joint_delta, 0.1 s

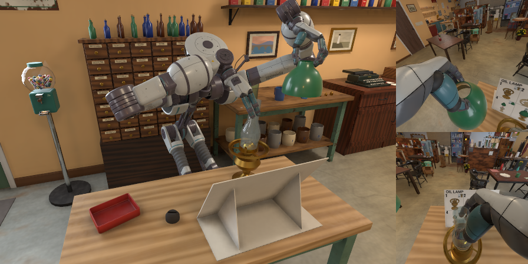R joints 140 48 -72 132 70 -98 119, 638 -74 347, 25 40 -88, 86 -51 1, 38, tips 21 26 153, 29 84 155, 5 84 154. L joints 156 48 -71 109 83 -104 95, 676 168 533, 20 -32 -93, -86 -51 0, 55, tips 21 -20 153, 30 -94 155, 6 -96 155. Torso joints 287. Camera 1325 -767 676, -78 48 -41, 52 85 -1

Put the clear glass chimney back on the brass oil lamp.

R491516506511494514505485t502526494i500484496m501491497 L501500501499501499500485t503475496i499518497m501509498
